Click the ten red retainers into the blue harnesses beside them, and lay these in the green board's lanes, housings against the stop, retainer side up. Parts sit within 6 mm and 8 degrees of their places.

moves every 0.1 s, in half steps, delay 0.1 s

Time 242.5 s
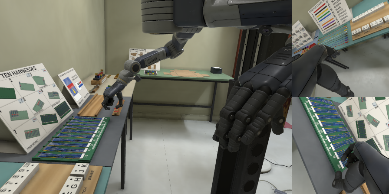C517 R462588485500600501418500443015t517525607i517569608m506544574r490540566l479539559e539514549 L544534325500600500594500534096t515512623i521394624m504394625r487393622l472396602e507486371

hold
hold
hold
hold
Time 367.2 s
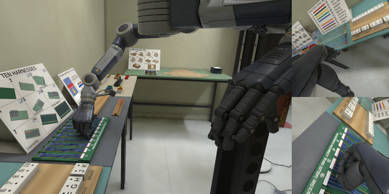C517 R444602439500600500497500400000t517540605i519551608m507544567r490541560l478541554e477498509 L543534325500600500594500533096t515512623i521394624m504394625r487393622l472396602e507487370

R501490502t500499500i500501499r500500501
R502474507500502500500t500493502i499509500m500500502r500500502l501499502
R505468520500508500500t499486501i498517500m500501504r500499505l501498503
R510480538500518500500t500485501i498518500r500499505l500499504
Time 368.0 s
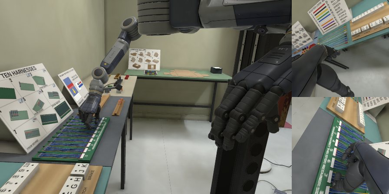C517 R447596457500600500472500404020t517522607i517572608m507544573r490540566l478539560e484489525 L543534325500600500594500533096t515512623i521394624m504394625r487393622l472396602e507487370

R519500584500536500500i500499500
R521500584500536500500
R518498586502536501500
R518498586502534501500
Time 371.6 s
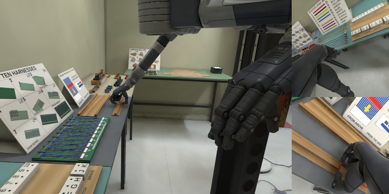C517 R462601544500600501400500500019t517523606i517571607m507544574r490540566l478539560e535489557 L542534326500600500594500533096t515512623i521394624m504394625r487393622l472396602e507487371

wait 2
Rt500505500i500495500
hold
Ri500495500
Rt500502500i500496500
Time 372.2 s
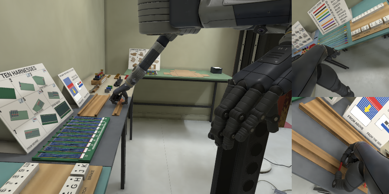C517 R463601543500600501400500500013t517527606i517566608m507544574r490540566l478539560e535489557 L542534326500600500594500533096t515512623i521394624m504394625r487393622l472396602e507487371

Rt500502500
Rt500498500i500499500l501500499
Ri500500499m500500499r500500499
hold
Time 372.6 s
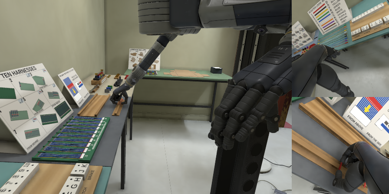C517 R463601543500600501400500500012t517527607i518565608m507544574r490540566l479539559e535489557 L542534325500600500594500533096t515512623i521394624m504394625r487393622l472396602e507487371

Rt500501500i500498500
Rl500500499
Rt500503500i500500501m500500501r500500501l500500501
Rt500500499l500500501
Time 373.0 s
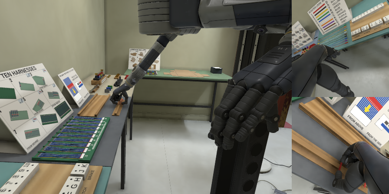C517 R463601543500600501400500500012t517527607i518564608m507544573r490540565l479539558e535489557 L542534326500600500594500533096t515512623i521394624m504394625r487393622l472396602e507487371

Ri500500499m499500500r500501500l500501500
hold
Rt500501500i500499499m500500499r500500499l500500499
R501496498i500499500
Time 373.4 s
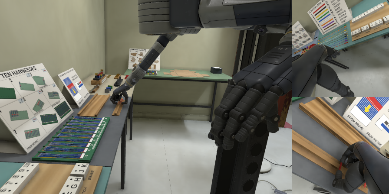C517 R463601543500600501400500500012t517526606i518564607m506544573r490541565l479540559e535489557 L542534326500600500594500533096t515512623i521394624m504394625r487393622l472396602e507487371

Rr500500499
R502496499
hold
R501490496499498502500
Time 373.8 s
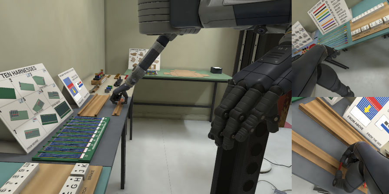C517 R462601543500600501400500499012t517527606i518565608m506544573r490541564l479539558e535489557 L542534326500600500594500533096t515512623i521394624m504394625r487393622l472396602e507487371

R499480487499494502500
R497480472500486500500
R493490450500478500500
R489496435500470500500
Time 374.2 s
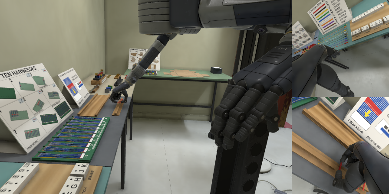C517 R462598539500600501400500492012t517527606i518565608m506544573r490541564l479539558e533486557 L543534326500600500594500533096t515512623i521394624m504394625r487393622l472396602e507487371

R487498426500466500500
R486498422500464500500
R486498420500464500500
R488498422500464500500
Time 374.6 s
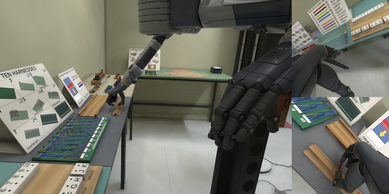C517 R459598523500600501406500467012t517527606i518565608m506544573r490541564l479539558e525486555 L542534326500600500594500533096t515512623i521394624m504394625r487393622l472396602e507487371

R488498422500462500500
R486498422500462500500
R486498422498464499500e455510482
R486498422498464499500e456510480
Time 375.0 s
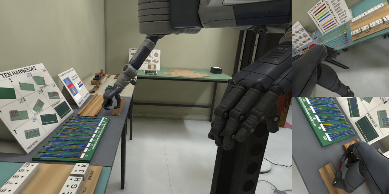C517 R456598505500600501419500441012t517527606i518565608m506544573r490541564l479539558e514487551 L542534325500600500594500533096t515512623i521394624m504394625r487393622l472396602e507487370

R486500422499464502500e449510474
R486498422499464502500
R486498422500464500500
R486498422500464500500
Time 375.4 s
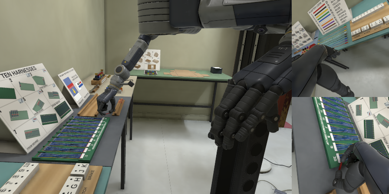C517 R453598488500600500438500421012t517527606i518565608m506544573r490541564l479539558e502488544 L542534325500600500594500534096t515512623i521394624m504394625r487393622l472396602e507487370

R486498422500464500500
R488498422500464500500
R488498422499464502500
R486498422499464502500
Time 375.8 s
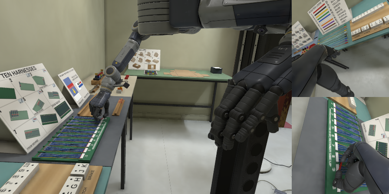C517 R450598471500600500462500407012t517527606i518565608m506544573r490541564l479539558e491490533 L542534325500600500594500533096t515512623i521394624m504394625r487393622l472396602e507487370

R485498424500464500500
R487498426498466499500
R489498433498468499500
R491504448500474500500
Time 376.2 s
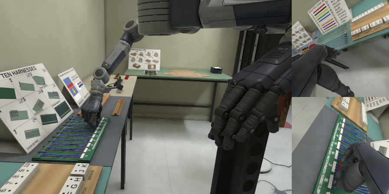C517 R447598454500600500488500401012t517527606i518565608m506544573r490541564l479539558e482494521 L542534325500600500594500533096t515512623i521394624m504394625r487393622l472396602e507487370

R496516468500484500500
R500518485499494502500
R501508496
R500500500500500500500
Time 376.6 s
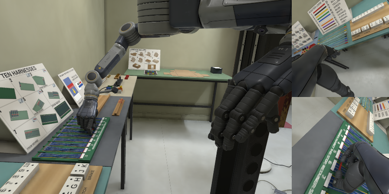C517 R445601448500600500499500400012t517527606i518565608m506544573r490541564l479539558e480497516 L542534325500600500594500533096t515512623i521394624m504394625r487393622l472396602e507487370

R502498501
hold
hold
R504502501
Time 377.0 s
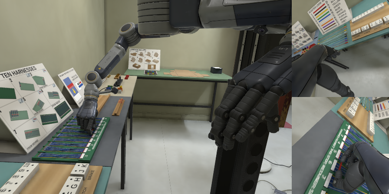C517 R445601448500600500499500400012t517527606i518565608m506544573r490541564l479539558e480497516 L543534325500600500594500534096t515512623i521394624m504394625r487393622l472396602e507487370

R506504502
R506504502
R504502501500502500500
hold
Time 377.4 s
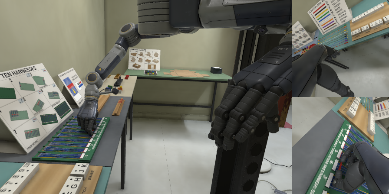C517 R446602448500600500499500400012t517527606i518565608m506544573r490541564l479539558e480498516 L543534325500600500594500533096t515512623i521394624m504394625r487393622l472396602e507487370

hold
hold
Ri500499500
Rt500499500i500501500
Rt500498500i500502500
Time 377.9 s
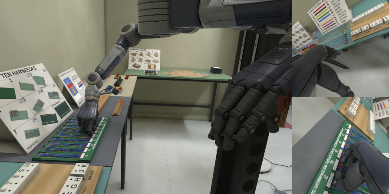C517 R446602448500600500498500400012t517527606i518565608m506544573r490541564l479539558e480498516 L542534325500600500594500533096t515512623i521394624m504394625r487393622l472396602e507487370

R498496499
R490496499t500501500i500501500
R484498500t500501500i500501500m500500501r500500501
R490498499l500500501
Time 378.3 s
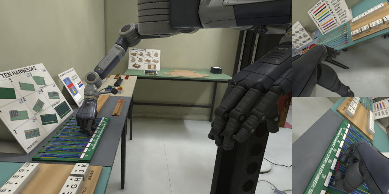C517 R444602448500600500498500400013t517526606i518566608m506544573r490541564l479539558e480498515 L543534325500600500594500533096t515512623i521394624m504394625r487393622l472396602e507487370

Rm500500501r500500501
Rr500500501
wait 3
R498500499t500505500i500495500m500500501
R496502499
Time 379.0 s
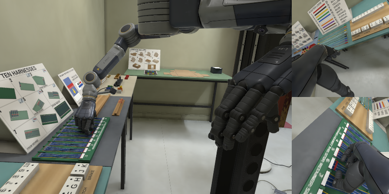C517 R443602448500600500498500400013t517527606i518567608m506544574r490540566l478539559e480498515 L543534325500600500594500533096t515512623i521394624m504394625r487393622l472396602e507487370

Ri500495500
R502500499i501495500
R504500499t501501500i501495500
Rt501502500i501495500
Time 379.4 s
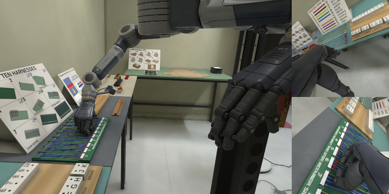C517 R443602448500600500498500400005t517532606i518560608m506544574r490540566l478539559e480499515 L542534325500600500594500533096t515512623i521394624m504394625r487393622l472396602e507487370

R506500502t500503500i500495500
R508500500t500504500i501495500
R508500500t500504500i501495499
R510498501t500503500
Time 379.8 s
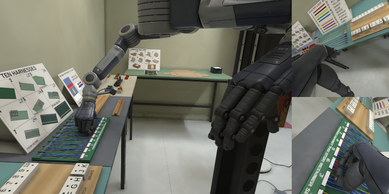C517 R444602448500600500498500400000t518535606i519554608m506544575r490540566l478539559e480499515 L543534325500600500594500533096t515512623i521394624m504394625r487393622l472396602e507487370

R512498501t500503500i500498500
R512498501t500503500
R510498503t500504500
R508500502t500505500
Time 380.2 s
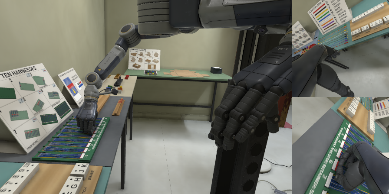C517 R446602448500600500498500400000t518538607i519552608m506544575r490540566l478539559e480498516 L543534325500600500594500533096t515512623i521394624m504394625r487393622l472396602e507487370

R508500502t500501499i500498499
R510500501t501503497i501495497m500500498r500500499l501500499
R515498500t501506496i501493496m500500497r500500497l501500497
R521498499m500500497
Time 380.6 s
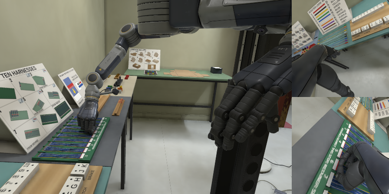C517 R446602449500600500497500400000t517540606i519552608m506544573r490540565l479539559e481498517 L542534325500600500594500533096t515512623i521394624m504394625r487393622l472396602e507487370

R523498498m500500497r500500497l501500497
R526498497m500500497r500500497l501500498
R526498497m500500497l500500498
Rm500500497r500500497l500500498
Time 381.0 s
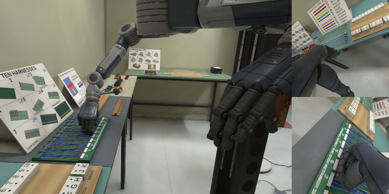C517 R446602449499600500497500400000t518542606i519552609m507544569r491540561l479539555e481497518 L542534325500600500594500534096t515512623i521394624m504394625r487393622l472396602e507487370

R511500497m500500497l500500498
R501502496i502492495m500500497r500501497l500501498
R499500498t500500499i501496497m500500497l500501498
R496496499i500497498m500501498r499501499l500501500
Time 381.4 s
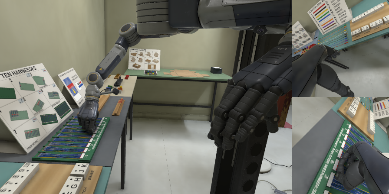C517 R446602449500600500498500400000t518541606i520551608m507544566r491541558l479540553e480498517 L543534325500600500594500534096t515512623i521394624m504394625r487393622l472396602e507487370

R492496498m500500501r499501501
R488496499m500500502r499501502l500500502
Ri501498499m500500503r500500502
R498498499
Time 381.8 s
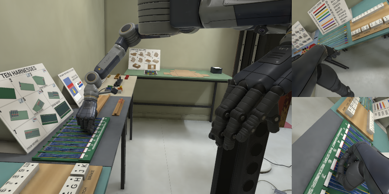C517 R444602448500600500498500400000t517540606i519551608m507544566r490542559l478540553e480498516 L543534325500600500594500533096t515512623i521394624m504394625r487393622l472396602e507487370

hold
R502498501t500501499l501500501
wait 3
R501500502
hold
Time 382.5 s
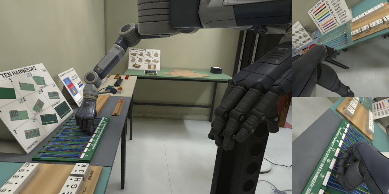C517 R444602448500600500498500400000t517539605i520551608m507544568r490541560l479540555e480498516 L542534325500600500594500533096t515512623i521394624m504394625r487393622l472396602e507487370

hold
hold
R503480503499502502500t501500500i500501499m500499501r500500501e503490511
R504466509499504502500t500493502i499509500m500499503r500500502l500500502e504476518
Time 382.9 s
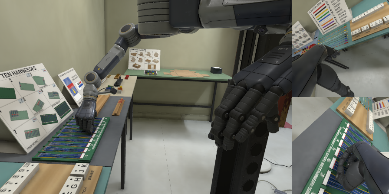C517 R444600449500600500497500400000t517539606i520551608m507544568r490541560l479540555e480497517 L542534325500600500594500533096t515512623i521394624m504394625r487393622l472396602e507487370

R507472529500514500500t499486501i498517500m499500505r500498503e513474530
R514488547501524498500t499485501i497518500m499500506r500498504
R516496564500532500500t500489501m500500504l500500502
R516498573500536500500t500495500i499504500r500500502
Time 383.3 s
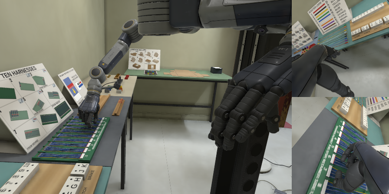C517 R446597458500600500481500402018t517524607i517570608m506543574r490539565l479540557e485492526 L543534325500600500594500533096t515512623i521394624m504394625r487393622l472396602e507487370

R517498575500538500500
R519498576500538500500t500500499r500501501l500499501
R519500576500538500500
R519500576500538500500
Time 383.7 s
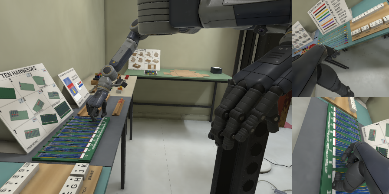C517 R449597475500600500453500412019t517523606i517571608m506543574r490540566l478539559e495489538 L543534325500600500594500533096t515512623i521394624m504394625r487393622l472396602e507487370

R517498575500536500500l501500501
R517498575502536501500
R517500575502538501500
R517500575500538500500
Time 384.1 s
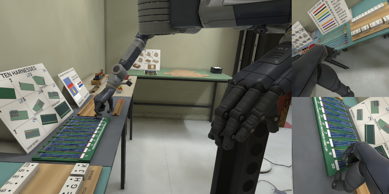C517 R452597492499600500430500428019t517523606i517571608m506543574r490540566l479539560e506486546 L543534325500600500594500533096t515512623i521394624m504394625r487393622l472396602e507487370

R519498576500538500500
R519498576500538500500
R517498575500538500500
R518500573500536500500
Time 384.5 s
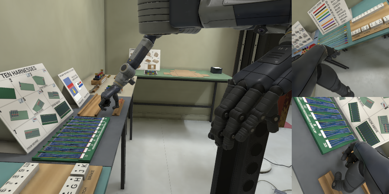C517 R455597509500600500412500452019t517523606i517571608m506543574r490540566l479539560e517486552 L543534326500600500594500533096t515512623i521394624m504394625r487393622l472396602e507487370

R518500573500536500500
R519498576500538500500
R519498576502538501500
R517498575502538499500
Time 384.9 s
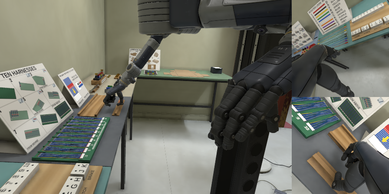C517 R458597526499600500402499478019t517523606i517571608m506543574r490540566l479539560e527485556 L542534326500600500594500533096t515512623i521394624m504394625r487393622l472396602e507487370

R517498575501538498500
R517498575500538500500e517488505
R518498573502536501500e516492502
R515498566502534501500e510494503
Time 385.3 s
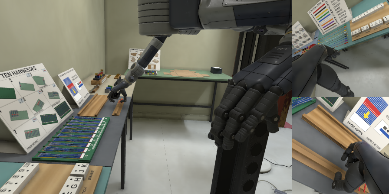C517 R461597542500600500400500507019t517523606i517571608m506543574r490540566l479539560e531483557 L542534326500600500594500533096t515512623i521394624m504394625r487393622l472396602e507487370

R513504551500526500500e506502500
R512510534500518500500e500506500
R506504518e500504500
R504504501500502500500
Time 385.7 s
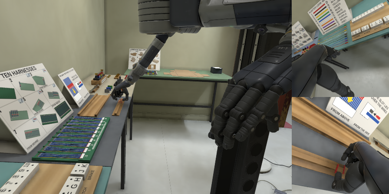C517 R463598551500600500402500521019t517523606i517571608m506543574r490540566l479539560e533484557 L543534326500600500594500533096t515512623i521394624m504394625r487393622l472396602e507487371

R501496498
hold
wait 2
R502506499
R502512499
